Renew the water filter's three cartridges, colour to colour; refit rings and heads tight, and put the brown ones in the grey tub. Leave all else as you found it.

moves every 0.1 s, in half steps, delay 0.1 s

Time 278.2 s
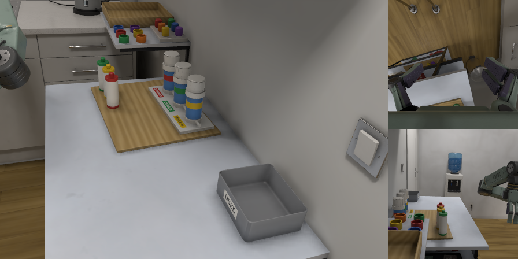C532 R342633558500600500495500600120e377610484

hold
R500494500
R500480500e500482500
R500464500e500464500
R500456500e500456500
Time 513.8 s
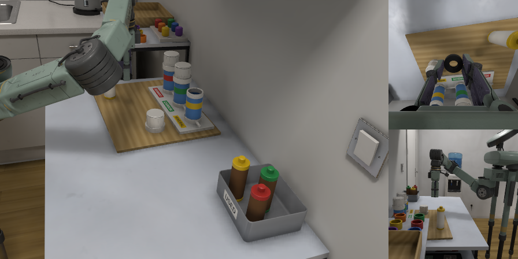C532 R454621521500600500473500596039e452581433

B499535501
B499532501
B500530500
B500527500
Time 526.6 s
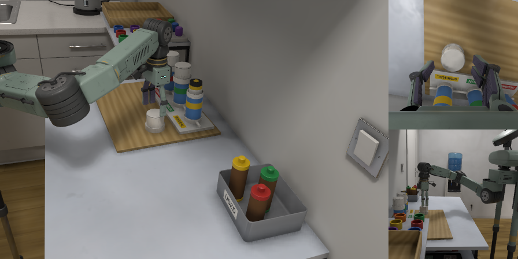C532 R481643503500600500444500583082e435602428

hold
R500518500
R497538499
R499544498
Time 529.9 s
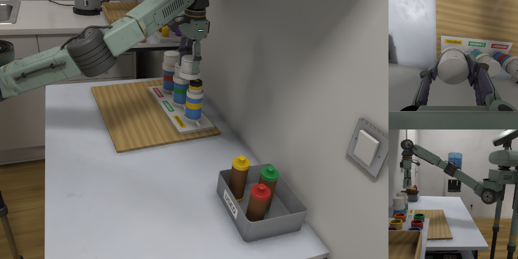C532 R511608514499600500453500588056e446584464

R513514505
R503508501
hold
hold
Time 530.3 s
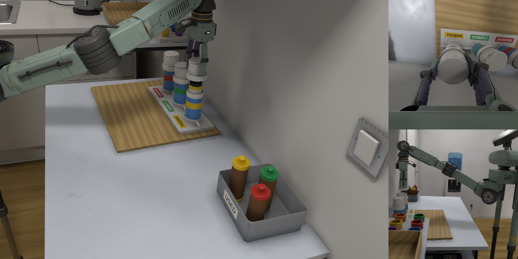C532 R513610515500600500453500588056e447585465

hold
R499508498
R499518498
R501530497
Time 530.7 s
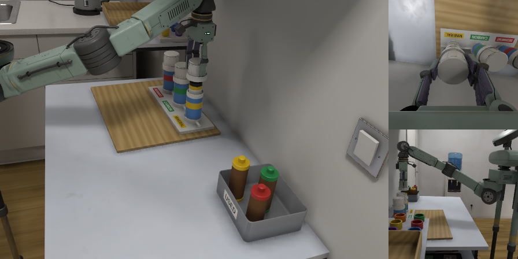C532 R513612515500600500453500588056e447586464

R502538499
R500542500
R500540500
R499532498
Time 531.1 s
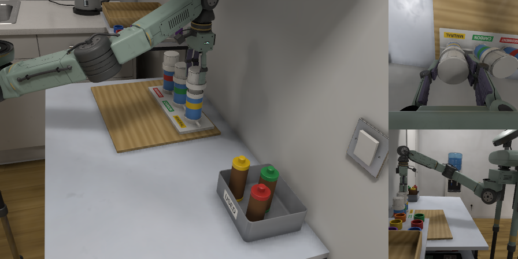C532 R513621515500600500453500588056e448590460

R500520500500508500500
R500510500500546500500
R500506500500586500500
R500506500500606500500
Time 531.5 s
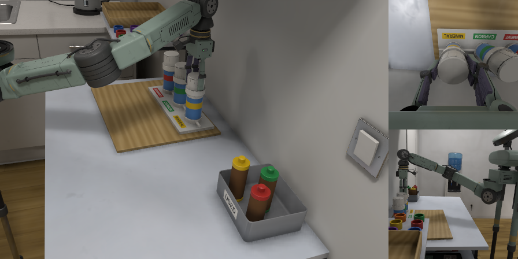C532 R513623515500600500474500597056e448591459

R500506500500610500500
R500506500500610500500
R500506500500608500500
R500506500500608500500
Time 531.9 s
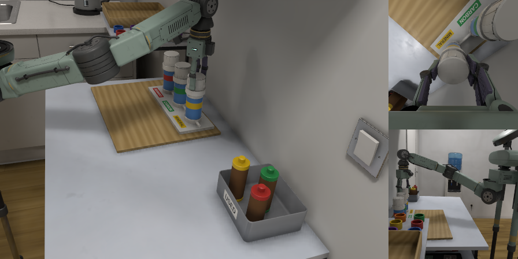C532 R513623515500600499553500585056e447589459

R500506500500608500500
R500506500500610500500
R500506500500612500500e490482498
R500506500500610500500
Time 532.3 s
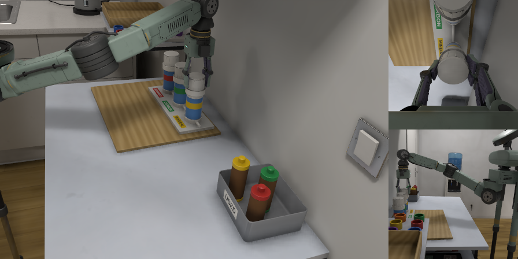C532 R513623515500600500598500521056e446585460

R500506500500610500500
R500506500500610500500
R500506500500610500500
R500506500500612500500
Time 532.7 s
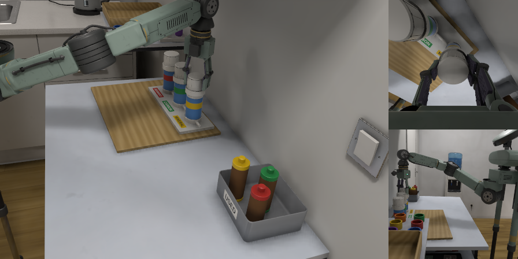C532 R513623515500600500576500435056e445582460

R500506500500612500500
R500506500500610500500e502502499
R500506500498610501500
R500506500500608500500e500498500
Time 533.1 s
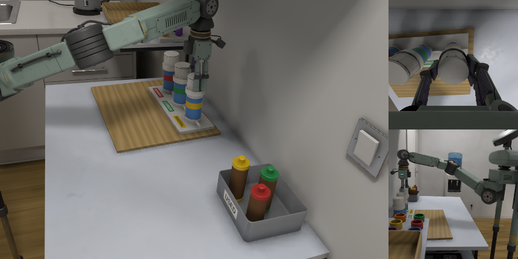C532 R513623515500600500513500401056e444581460

R500506500500608500500e503506497
R500506500500610500500
R500506500500612500500e500498500
R500506500500610500500e504506498
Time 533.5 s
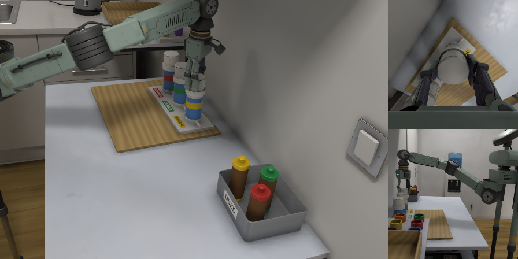C532 R513623515500600500437500422056e444581460

R500506500500608500500
R500506500500608500500
R500506500500610500500e501504497
R500506500500612500500
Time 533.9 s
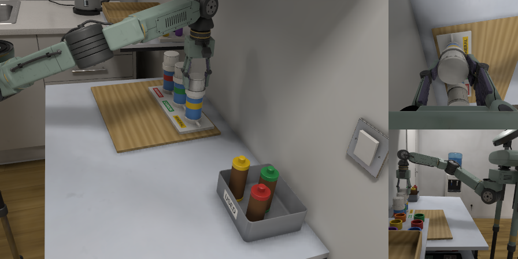C532 R513624515500600500400500504056e444581460

R500506500500600500500
R500506500500566500500
hold
R500506500500504500500
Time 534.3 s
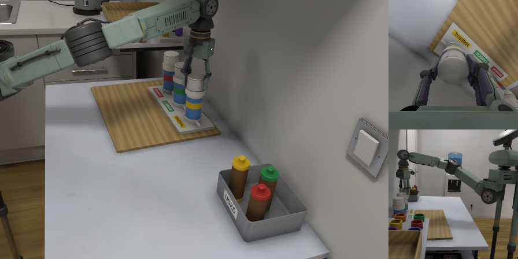C532 R513624515500600500413500550056e443579460

hold
R500506500500500500511
hold
hold
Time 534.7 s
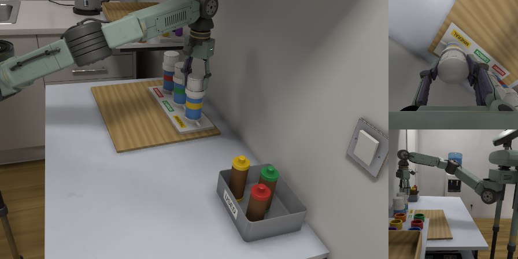C532 R513625515500600500413500550063e443579460

hold
hold
hold
R500500500500494500500
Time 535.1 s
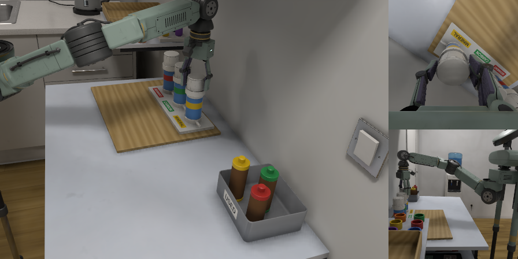C532 R513624515500600500413500550068e443579460

R500498500500456500500
R500498500500414500500
R500500500500394500500
R500502500500392500500
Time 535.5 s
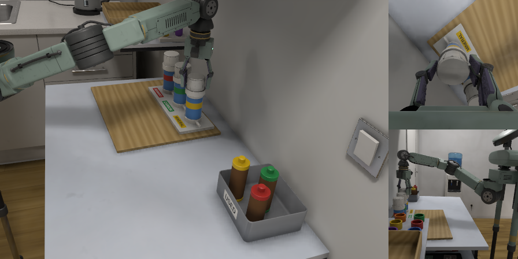C532 R513624515500600500400500499068e444582459

R501500502500392500500
R500500500500394500500
R500500500500392500500
R500500500500394500500
